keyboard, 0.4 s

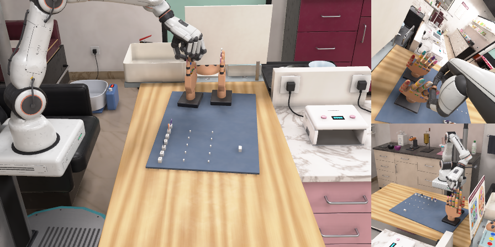R 1 624 1581, 1 100 -3, 95 -2 -30, 2, tips 23 49 154, 26 80 156, 9 64 89, -15 61 79, -31 59 72. Base. Camera 823, -1 50 87, 100 2 0

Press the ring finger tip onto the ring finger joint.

> f2 x2
